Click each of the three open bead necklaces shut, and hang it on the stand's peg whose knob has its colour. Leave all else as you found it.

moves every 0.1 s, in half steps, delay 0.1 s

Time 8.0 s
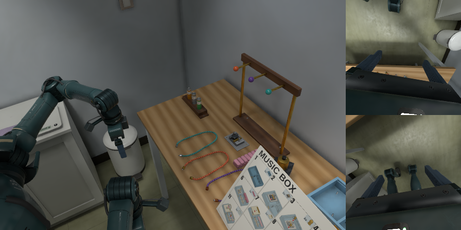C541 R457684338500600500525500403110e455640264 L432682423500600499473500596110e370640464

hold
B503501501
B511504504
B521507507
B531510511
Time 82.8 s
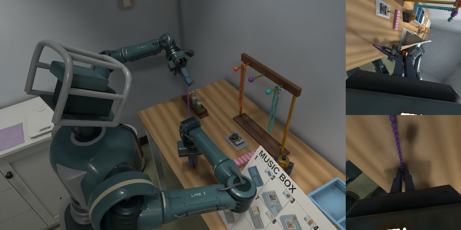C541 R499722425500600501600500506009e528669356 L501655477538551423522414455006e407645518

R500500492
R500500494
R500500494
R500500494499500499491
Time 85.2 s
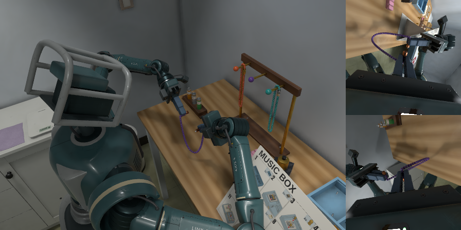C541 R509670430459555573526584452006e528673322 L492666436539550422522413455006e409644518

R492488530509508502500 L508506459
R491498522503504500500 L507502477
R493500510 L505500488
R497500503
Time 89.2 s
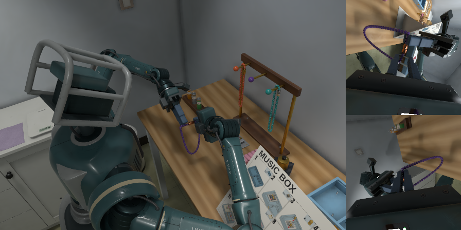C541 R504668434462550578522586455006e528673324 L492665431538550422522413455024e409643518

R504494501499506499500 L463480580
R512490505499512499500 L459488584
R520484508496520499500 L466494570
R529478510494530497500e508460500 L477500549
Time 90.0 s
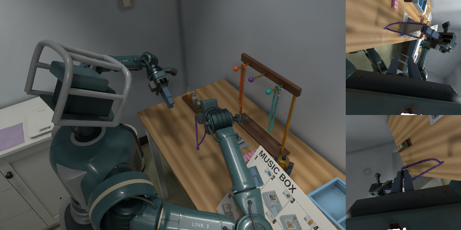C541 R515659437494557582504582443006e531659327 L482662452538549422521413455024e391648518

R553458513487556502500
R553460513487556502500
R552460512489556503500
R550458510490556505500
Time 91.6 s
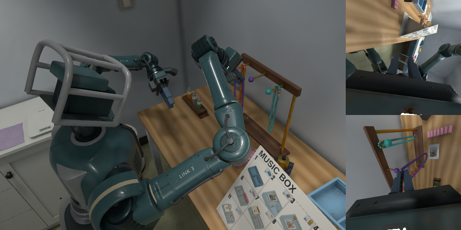C541 R546634443558576528431564466006e523625361 L482662452538550422521413455024e391648518

hold
hold
hold
hold
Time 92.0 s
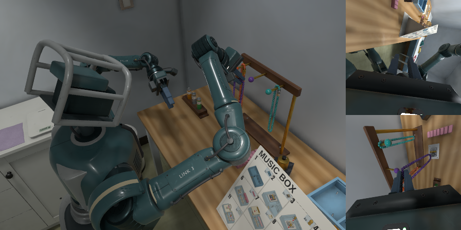C541 R546634443558576528432565466006e523625361 L482662452538550422521413455024e391648518

hold
hold
hold
hold
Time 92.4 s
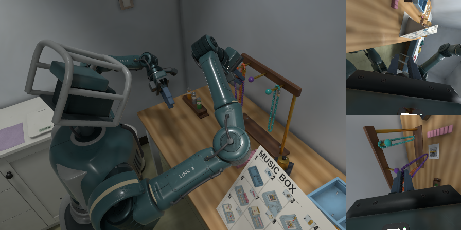C541 R546634443558576528432565466006e523625361 L482662452538550422521413455024e391648518

hold
R510498504
R522496509
R535492518501500501500
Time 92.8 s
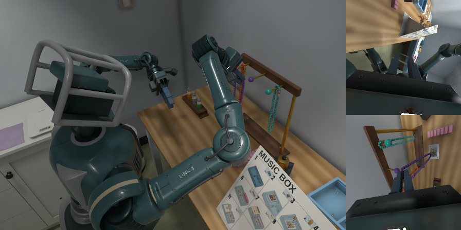C541 R547634444558577528431564466006e523624362 L482662452538550422521413455024e391648518

R546492523
R551494525
R551498525
R546502520
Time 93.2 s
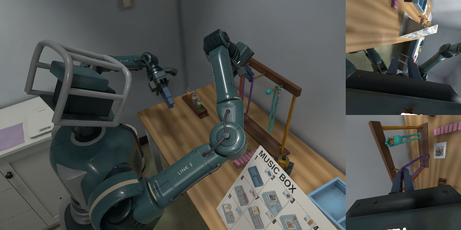C541 R557632449557577528431564466006e521624367 L482662452538550422521413455024e391648518

R542506514
R534512504
R527518497
R518516495
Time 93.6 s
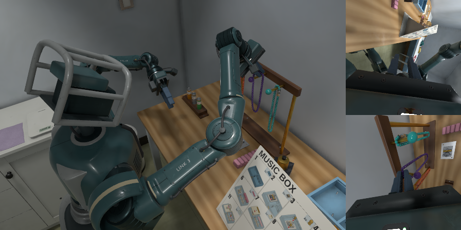C541 R565634451557577528431564466006e520626369 L482662452538550422521413455024e391648518

R511510497
R504504498
R501502499
hold
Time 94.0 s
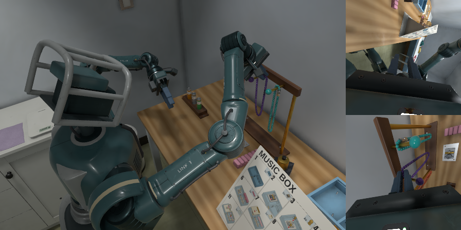C541 R567636450558577528431564466006e521626369 L482662452538550422521413455024e391648518

hold
hold
R500500500500498500516
hold
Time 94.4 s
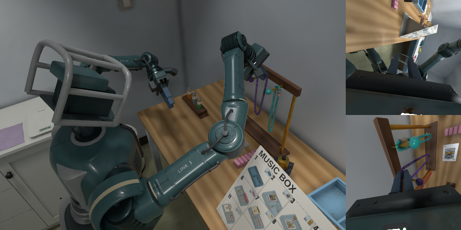C541 R568637450558577529431564466006e521627368 L482662452538550422521413455024e391648518

R500500500500500500500
hold
R496496499
R491488495
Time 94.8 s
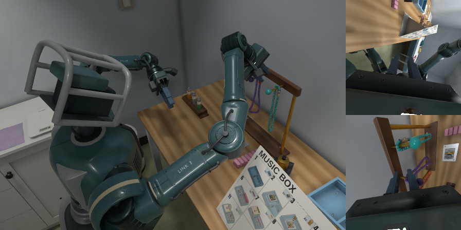C541 R567637450557577529431564466022e521626368 L482662452538550422521413455024e391648518

R484476491
R472462486
R463460475500500500540
R456468460500500500540
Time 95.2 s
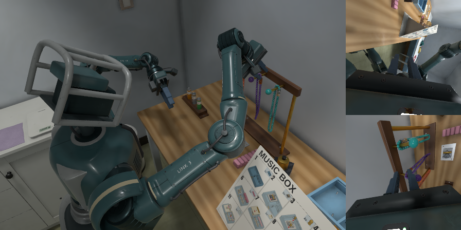C541 R563630448558577529431564466022e521623365 L482662452538550422521413455024e391648518

R452480440500500500540
R447494422499500501539
R445504412
R446508411e508486408
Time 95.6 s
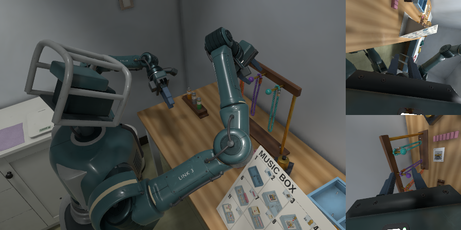C541 R552627434558576529432565466053e525623351 L482662452538549422521413455024e391648518

R455508424e497474414
R466506445
R482506470
R494502489 L501500501
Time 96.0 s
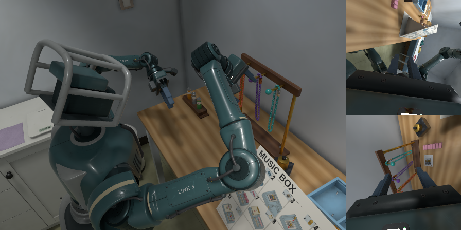C541 R543628419558576529432565466070e525620337 L482661452538550422521413455024e391648518

hold
hold
hold
hold
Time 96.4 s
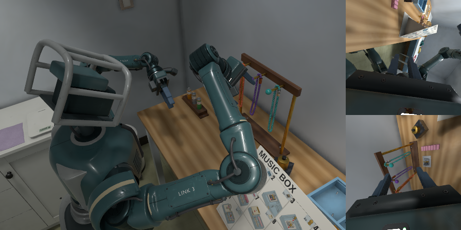C541 R543628419557577529431564466070e525620337 L482661452538550422521413455024e391648518

hold
hold
hold
hold
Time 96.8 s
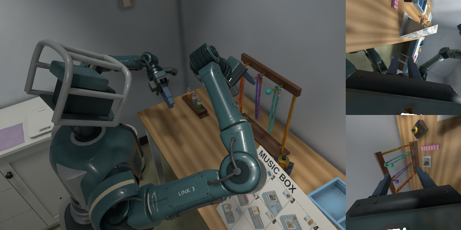C541 R543628419557577529431564466070e525620337 L482661452538550422521413455024e391648518

hold
hold
hold
hold
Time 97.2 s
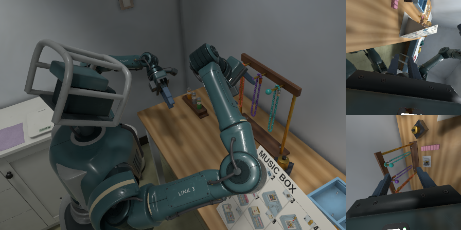C541 R543628419557577529431564466070e525620337 L482661452538550422521413455024e391648518

hold
hold
hold
hold
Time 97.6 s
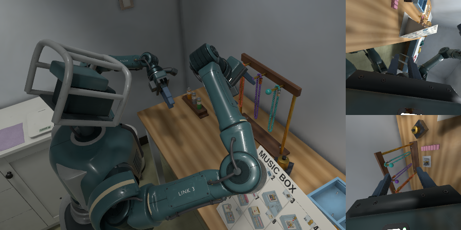C541 R543628419557577529431564466070e525620337 L482661452538550422521413455024e391648518

done
